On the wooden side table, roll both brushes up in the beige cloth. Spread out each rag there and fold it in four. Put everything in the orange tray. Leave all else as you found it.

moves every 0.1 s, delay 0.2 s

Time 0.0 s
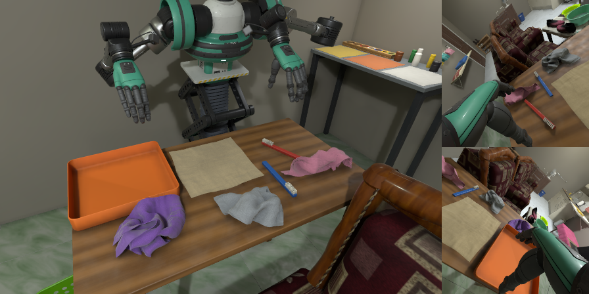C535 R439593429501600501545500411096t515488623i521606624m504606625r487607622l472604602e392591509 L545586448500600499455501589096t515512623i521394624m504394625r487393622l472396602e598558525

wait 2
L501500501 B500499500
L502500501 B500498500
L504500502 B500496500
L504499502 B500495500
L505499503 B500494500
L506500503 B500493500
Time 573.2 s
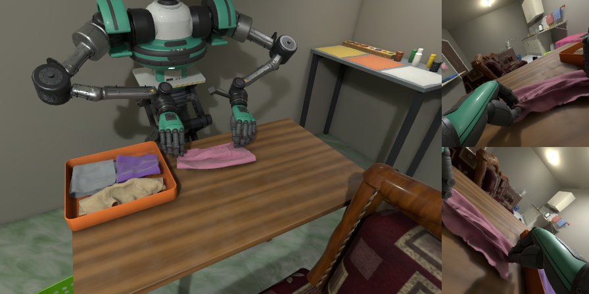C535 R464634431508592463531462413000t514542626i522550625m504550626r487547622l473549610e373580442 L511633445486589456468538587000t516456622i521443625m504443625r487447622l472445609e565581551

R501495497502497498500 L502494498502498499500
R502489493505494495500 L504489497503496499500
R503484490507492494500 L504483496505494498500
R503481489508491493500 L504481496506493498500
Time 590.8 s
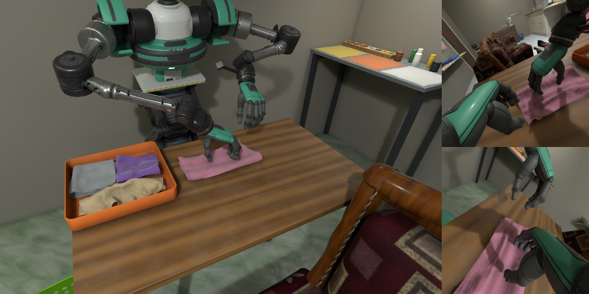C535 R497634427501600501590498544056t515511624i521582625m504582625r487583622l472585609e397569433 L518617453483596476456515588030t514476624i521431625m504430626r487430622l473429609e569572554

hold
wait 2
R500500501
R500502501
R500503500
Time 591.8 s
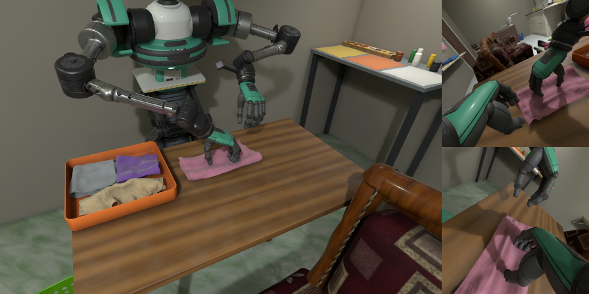C535 R498636427501600501590498544056t515511624i521582625m504582625r487583622l472585609e397570433 L518617453483596476456514588030t514476624i521431625m504430626r487430622l473429609e569572554

R500503500
R499503500t500503500i500499500r500495500l500495500
Rt500508500i500496500m500498500r500494500l500494500
Rt501512500i500494500m500497500
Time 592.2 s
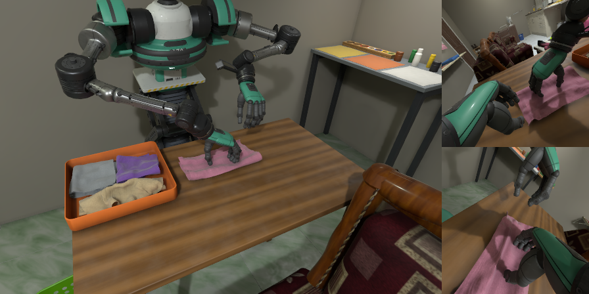C535 R498637427501600501590498544056t515511624i521582625m504582625r487582622l472584610e398570433 L518617453483596476456515588030t514476624i521431625m504430626r487430622l473429609e569572554

Rt501513499i500494500 L500500500
Rt501512499i500495500m500496500r500497500l500498500
Ri500495500m500495500r500496500l500496500 L500500500
Rt500507500i500495500m500495500r500495500l500495500
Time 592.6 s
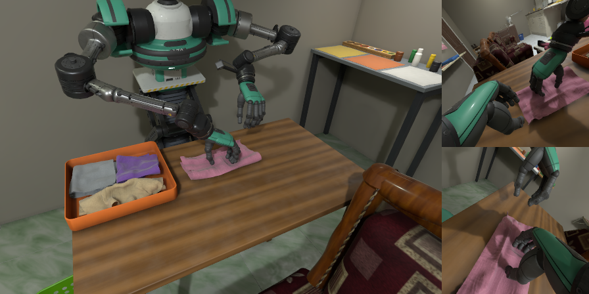C535 R497637427501600501590499544043t515520624i521577625m504580625r487577622l472579609e397570433 L517617453483596476456515588030t514476624i521431625m504430626r487430622l473429609e569572554

Rt500503500m500495500r500495500l500495500
R499503500t500504500i500496500m500496500r500495500l501496500
Rt500502500m500496500r500496500l501496500
Rt500503500i500497500r500497500l500497500
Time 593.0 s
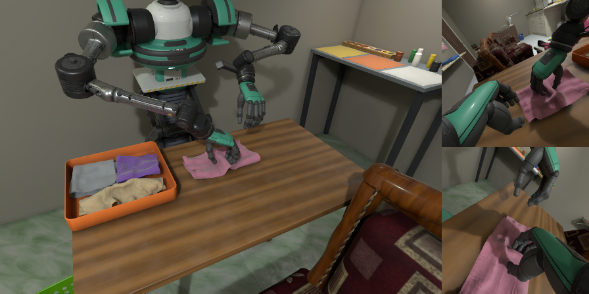C535 R498637427502600501590498544031t516527623i521572625m504574625r487570622l472573609e397570433 L518617453483596476456515588030t514476624i521431625m504430626r487430622l473429609e569572554

Rt500501500m500497500r500497500l500497500
Rt500505499i500496499m500497500l500497500
Rm500497500r500498500
Rt500507499i500496500m500497500r500498500l500498500
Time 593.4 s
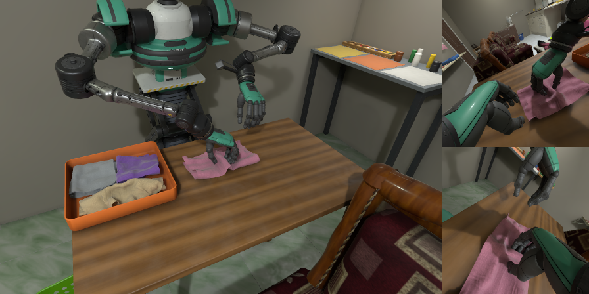C535 R498637427501600501590498544026t515529623i521569625m504570625r487567622l472569610e397570433 L517617453483596476456515588030t514476624i521431625m504430626r487430622l473429609e569572554

R499502500t500506499i500496500m500497500l500498500
R499502500r500498500
Rt500504499i500496499m500497499r500497500l500497500
R499503500m500497500
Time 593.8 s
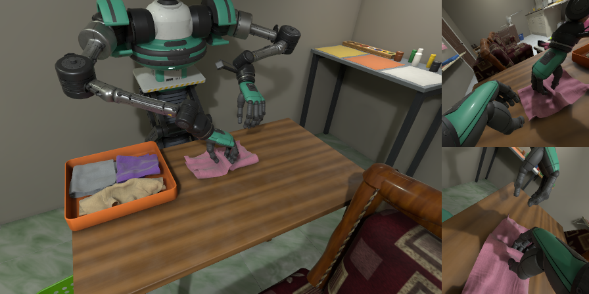C535 R498637427502600501590498544016t516535622i521565625m504567625r487565622l472567610e397571433 L518617453483596476456515588030t514476624i521431625m504430626r487430622l473429609e569572554

Rt500501500m500498500
Rt500498501i500500501r500499500l500499500
Rt500497502r500499500l500499500
Rt500496502i500501501m500500501r500498500l500498500
hold
Rt500496501
Rt500496501r500501500l500501500
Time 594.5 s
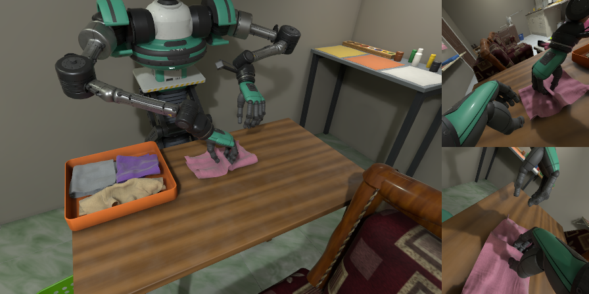C535 R498637428502600501590498544013t515535623i521562625m504564625r487561622l472563610e397571433 L518617453483596476456515588030t514476624i521431625m504430626r487430622l473429609e569572554

Ri500499501m500497501r500502500l500502500
R499502499t500500501i500501500m500500501r500499500l500499500
R499501499t500505499i500498499m500499499
Rt501510498i500496499m500498499r500497500l500497500
R499501500
R499500500t500506498
Ri500497499m500498500r500498500l500498500
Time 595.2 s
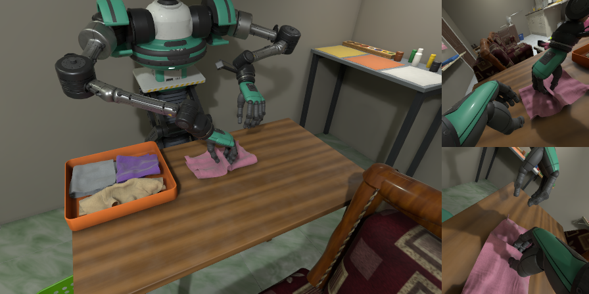C535 R498637427501600501590498544008t516539623i521560624m504563624r487559622l472561610e397571433 L518617453483596476456515588030t514476624i521431625m504430626r487430622l473429609e569572554

Rt500504499i500496499
R500500500
hold
Rm500498499r500499500l500499500
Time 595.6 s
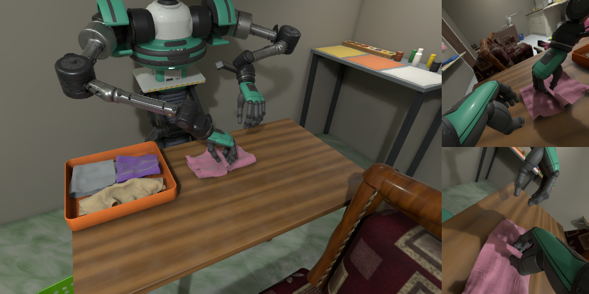C535 R497637427501600501590498544002t516542622i521559625m504561625r487557622l472559610e397571433 L518617453483596476456515588030t514476624i521431625m504430626r487430622l473429609e569572554

Rt500504498i499496499
hold
Rm500498500
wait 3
R500497500
R500494500
R500490500r500499500
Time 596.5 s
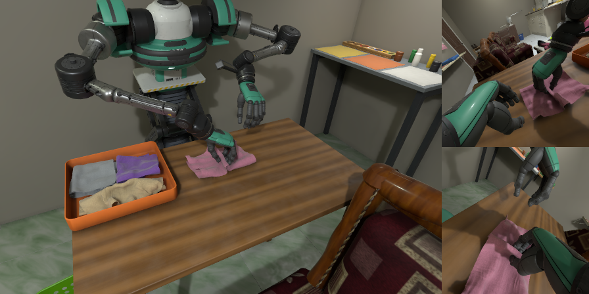C535 R497637427501600501590498544002t516542622i520558625m504559625r487556622l472558609e397570433 L518617453483596476456515588030t514476624i521431625m504430626r487430622l473429609e569572554

R500488500499501499500
R500486500
R500485500
R500484501
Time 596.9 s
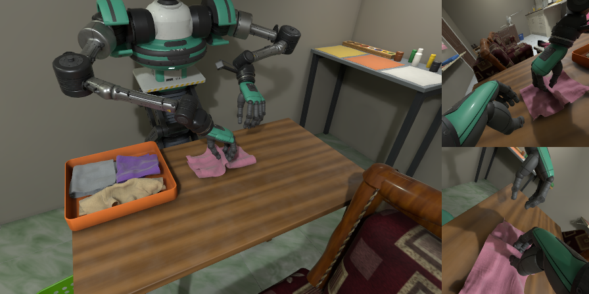C535 R497632427502600500590498543002t516542622i520558625m504559625r487555622l472558609e396569433 L518617453483596476456515588030t514476624i521431625m504430626r487430622l473429609e569572554

R499484501
R499483500
R499482500
R499481501e498489498
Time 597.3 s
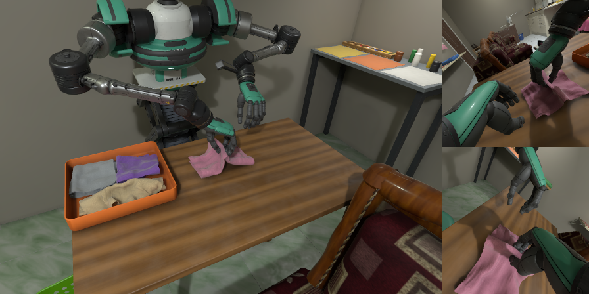C535 R497627427502600500590498543002t516542622i520558625m504559625r487555622l472558609e395567433 L518617453483596476456515588030t514476624i521431625m504430626r487430622l473429609e569572554

R498481501
R498480501
R498479501
R498477501
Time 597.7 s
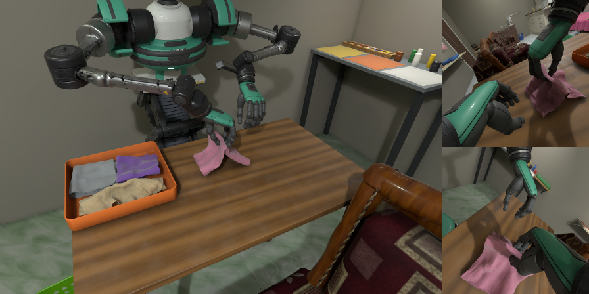C535 R497618428502600500590498543002t516542622i520558625m504559625r487555622l472558609e394562432 L518617453483596476456514588030t514476624i521431625m504430626r487430622l473429609e569572554

R497476501
R497475501501500500500
R497475501501500499500
R497477501e496490500
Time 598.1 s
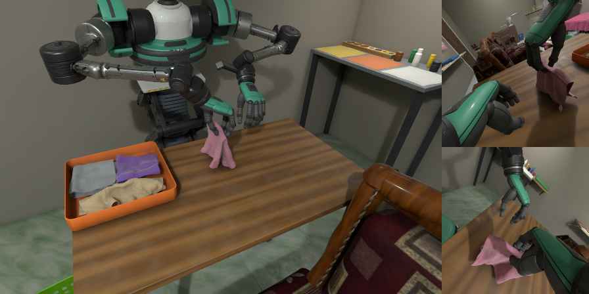C535 R496608428502600500590498543002t516542622i520558625m504559625r487555622l472558609e392559432 L518617453483596476456515588030t514476624i521431625m504430626r487430622l473429609e569572554

R497481501e496490500
R498489501
hold
R500499500
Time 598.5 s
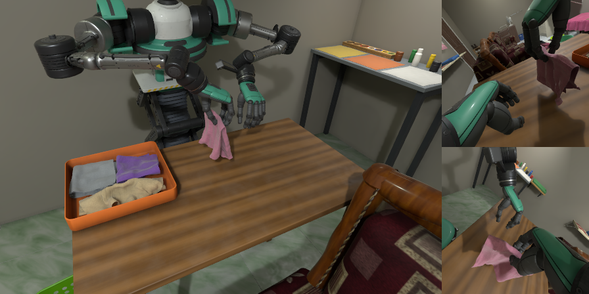C535 R495601428503600501590497543002t516542622i520558625m504559625r487555622l472558609e391556432 L518617453483596476456515588030t514476624i521431625m504430626r487430622l473429609e569572554

hold
hold
hold
hold
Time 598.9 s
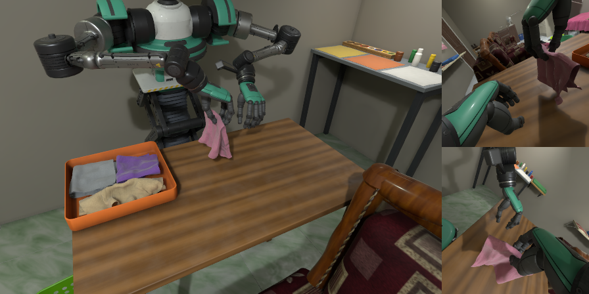C535 R495601428503600501590497543002t516542622i520558625m504559625r487555622l472558609e391556432 L518617453483596476456514588030t514476624i521431625m504430626r487430622l473429609e569572554

hold
hold
hold
hold
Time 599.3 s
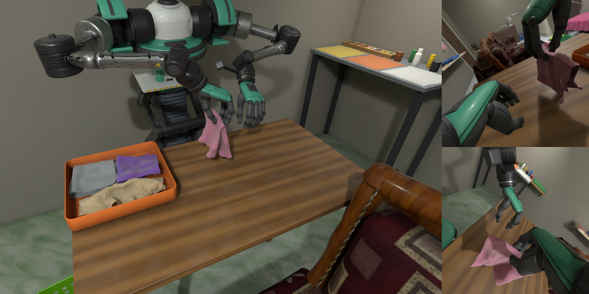C535 R495601428503600501590497543002t516542622i520558625m504559625r487555622l472558609e391556432 L518617453483596476456515588030t514476624i521431625m504430626r487430622l473429609e569572554

hold
hold
hold
hold
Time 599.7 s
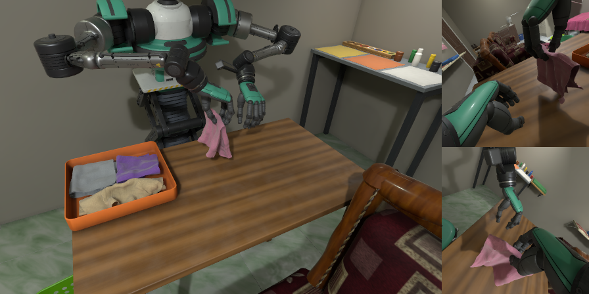C535 R495601428503600501590497543002t516542622i520558625m504559625r487555622l472558609e391556432 L518617453483596476456515588030t514476624i521431625m504430626r487430622l473429609e569572554

hold
hold
hold
R490500501501500499500
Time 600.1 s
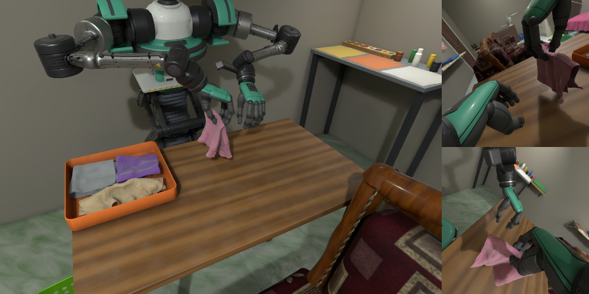C535 R495601428503600501590497543002t516542622i520558625m504559625r487555622l472558609e391556432 L518617453483596476456515588030t514476624i521431625m504430626r487430622l473429609e569572554

R479500503501499498500
R469501503501499497500
R464502503502500497500
R462503502502500497500
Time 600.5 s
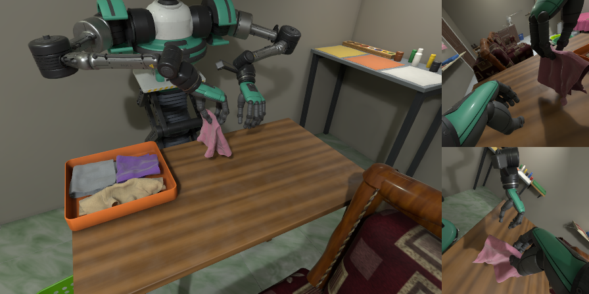C535 R488601429505600502590494544002t516542622i520558625m504559625r487555622l472558609e383557433 L518617453483596476456514588030t514476624i521431625m504430626r487430622l473429609e569572554

R462503501502500496500
R464504499502499496500e464501515
R466504496503499496500
R469505494503500496500
